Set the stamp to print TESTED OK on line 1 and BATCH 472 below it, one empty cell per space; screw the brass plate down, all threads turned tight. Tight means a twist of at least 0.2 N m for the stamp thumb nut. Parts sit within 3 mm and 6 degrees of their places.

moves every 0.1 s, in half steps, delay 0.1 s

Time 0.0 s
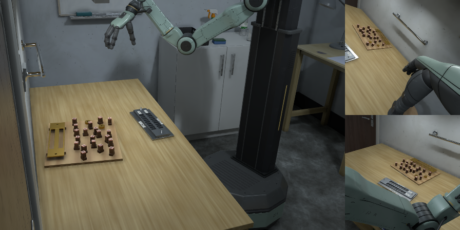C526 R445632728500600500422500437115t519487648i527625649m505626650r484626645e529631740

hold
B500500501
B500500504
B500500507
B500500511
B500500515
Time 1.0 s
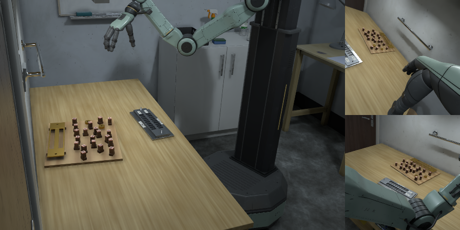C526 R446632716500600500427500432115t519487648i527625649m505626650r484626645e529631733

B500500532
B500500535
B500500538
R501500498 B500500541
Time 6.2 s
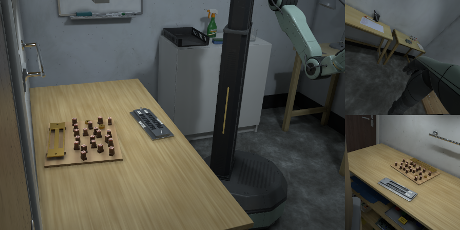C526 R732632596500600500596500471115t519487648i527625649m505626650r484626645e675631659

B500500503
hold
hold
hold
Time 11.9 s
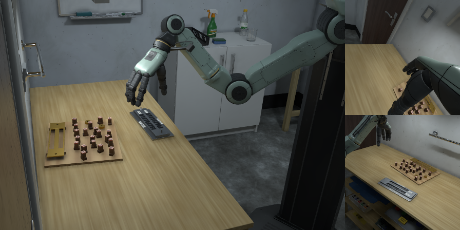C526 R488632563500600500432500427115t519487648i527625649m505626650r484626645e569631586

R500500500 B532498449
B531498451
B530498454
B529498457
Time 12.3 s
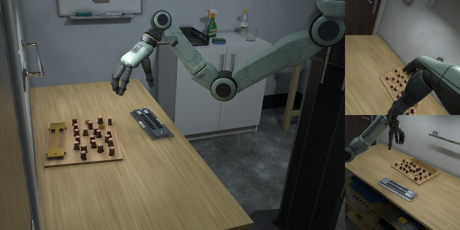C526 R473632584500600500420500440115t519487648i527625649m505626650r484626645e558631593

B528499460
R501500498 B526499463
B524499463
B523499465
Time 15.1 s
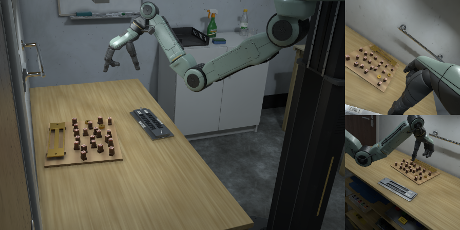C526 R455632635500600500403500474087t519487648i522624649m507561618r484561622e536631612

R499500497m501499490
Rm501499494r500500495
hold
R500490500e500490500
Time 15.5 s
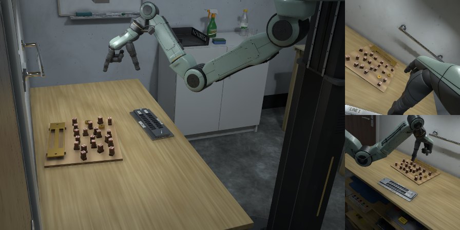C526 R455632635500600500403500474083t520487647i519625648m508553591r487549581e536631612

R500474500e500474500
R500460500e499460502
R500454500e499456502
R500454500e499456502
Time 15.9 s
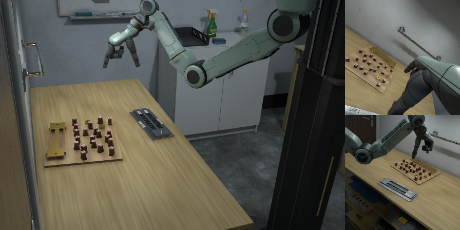C526 R455627635500600500403500474083t520487647i519625648m508552590r487548580e536626612

R500464500e503462499
R500480500e504478498
hold
hold
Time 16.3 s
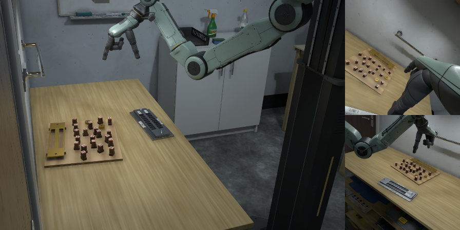C526 R454619635500600500403500474083t520487647i519625648m508552589r487548580e536618612

R500500500
hold
hold
R494500491t500502501i500491502
R483504482500502500500t500506501i500488502
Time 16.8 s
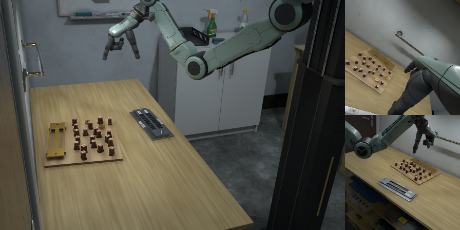C526 R455619635500600500403500474083t520487647i519625648m508552589r487548580e536618612

R469512470t500509501i500486501
R460520459500504500500t500511501i500488500
R451528451500506500500t500509501i500489500
R447534446502508501500t500506499i500490500
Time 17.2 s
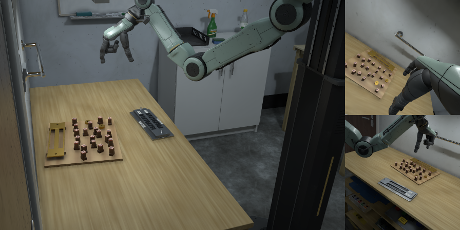C526 R449622629500600500403500476066t520495650i520609650m508552589r487548580e534619608

R446538445502508501500t500505498i500489500
R447542446499508502500t500507499i500489500
R454550450499508502500t500509500i500489500
R459558456502508501500t500510500i500489500
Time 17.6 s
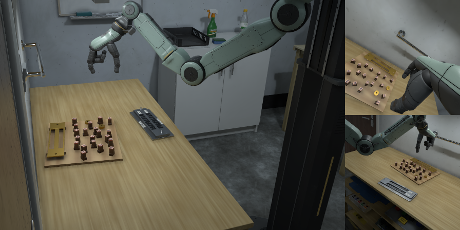C526 R437630617501600500402501481050t520505649i520595650m508552589r487548580e531620599

R472554470502506501500t500511500i501489500
R486546486t500511500i501489500
R497530498499502502500t499511500i500495500
R500514500t500511500i500495500
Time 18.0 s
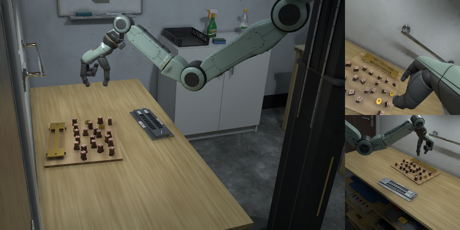C526 R430641610501600500401501485031t520517649i520582650m508552589r487548580e531623593

R500504500t500511500i500497500
Rt500511500
Rt500502499i500496499
Rt501512497i502486496m500500497r500500497
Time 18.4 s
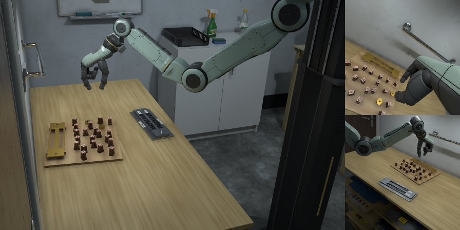C526 R430643610500600500401500486015t519530649i521577650m508552589r487548580e532624593

Rt500501500i500500501m499500500r500500499
Rt500502501i499504501
Rt500499501i500504501m500500502r500500501
Ri500503500r500500501
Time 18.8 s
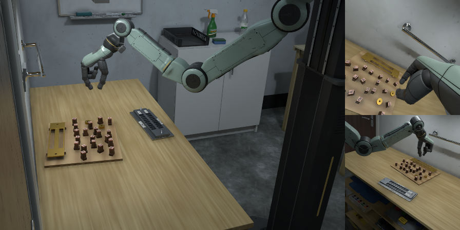C526 R430643610500600500401500486009t520535648i521574650m508552589r487548579e532624593

Rt500501500
hold
R502502501
R509514511502500501500
R520532520501498503500
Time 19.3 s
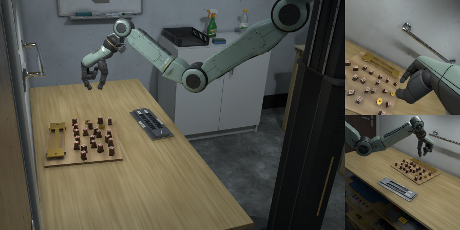C526 R431644610500600500401500486010t520536648i521576650m508552590r487548580e532624593

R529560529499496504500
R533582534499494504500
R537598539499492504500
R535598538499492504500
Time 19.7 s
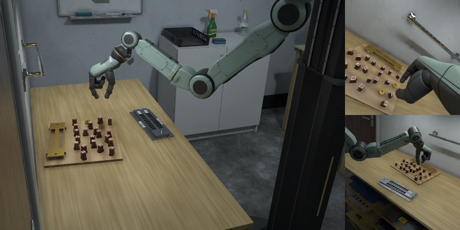C526 R437658617497600500402497482010t520536649i521576650m508552590r487548580e540631595

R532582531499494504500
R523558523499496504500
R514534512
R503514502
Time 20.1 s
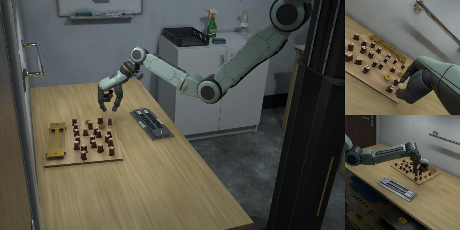C526 R443675623494600499403494478010t520536649i521576650m508552590r487548580e548637596

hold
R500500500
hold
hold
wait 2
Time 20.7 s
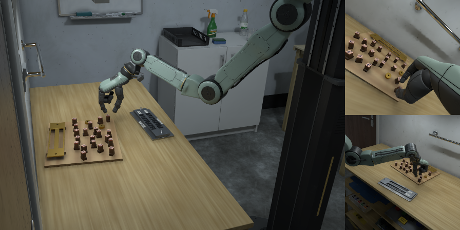C526 R443675624494600499403494478010t520536649i521576650m508552590r487548580e549637596

R496490485500496500500
R491482470500490500500
R483482446500484500500
R478488425500478500500
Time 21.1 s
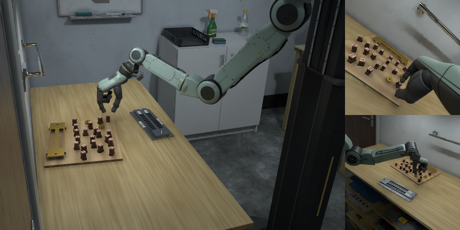C526 R442673619494600499404494473010t520536649i521576650m508552590r487548580e548637595

R473494410500472500500
R471496402500470500500
R470498401500468500500
R470498401500466500500
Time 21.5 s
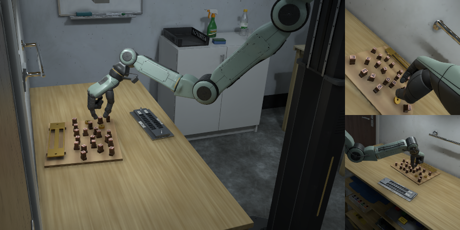C526 R436672599495600498412495453010t520536649i521576650m508552590r487548580e543635590

R473500400497466501500
R471502402497468501500
R470504404500470500500
R473504407500474500500
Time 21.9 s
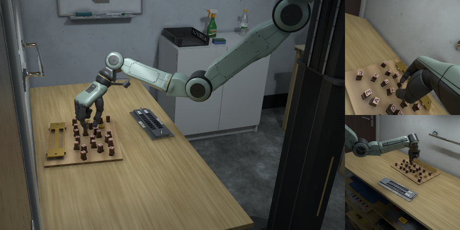C526 R429672577496600497426494433010t520536649i521576650m508552590r487548580e535629584

R480510429499480502500
R488516453499486502500
R494514477
R497508493
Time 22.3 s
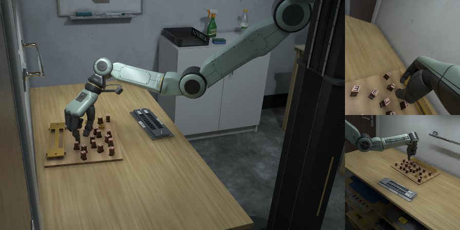C526 R425675563496600496436495423010t520536648i521576650m508552590r487548580e528624579

hold
hold
hold
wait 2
R508506491
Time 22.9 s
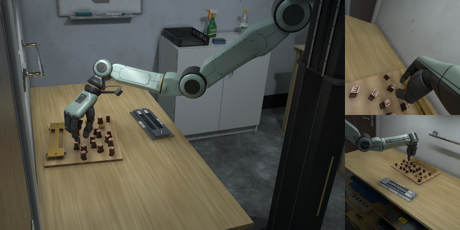C526 R425675562496600496436494423010t520536648i521576650m508552590r487548580e528624579

R517512482
R513520484
R503524495
R500526500
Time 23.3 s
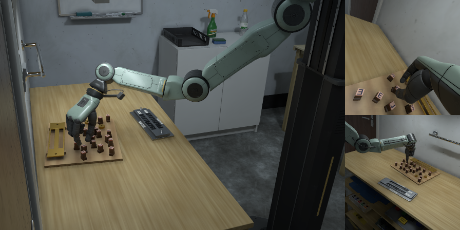C526 R427679560496600496436494423010t520536648i521576650m508552590r487548580e530626577

R501524503498502499500
R502518501
R500512500
hold
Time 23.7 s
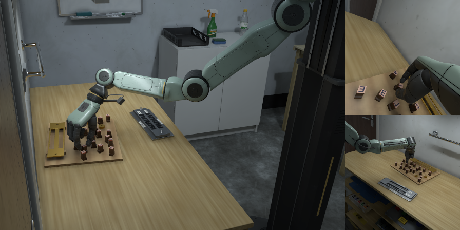C526 R428683560496600495436494424010t520536648i521576650m508552590r487548580e531627577

hold
hold
Rt500503500i500498500
Rt500504500i500496500
Rt500504500
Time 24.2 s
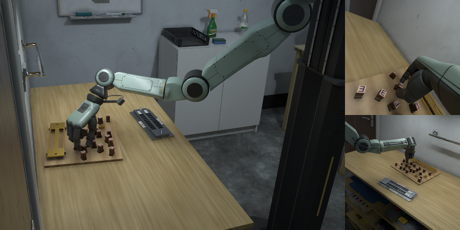C526 R427684560496600495436494424008t520537649i521576650m508552590r487548580e530626577

Rt500504500i500496500
Rt499504500i500496500
Rt500501500i501496500
Rt500502499i500498499m500500499
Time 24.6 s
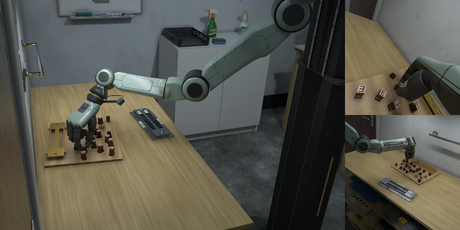C526 R427684560496600495436494424003t519540649i521572650m508552590r487548580e530626577

Rt501506498i501494498m500500497r500500497
R500490500t501508498m500499496r500500496
R500472500t501508498i501494498m500500496
R506462509500512500500m500500496r500500497
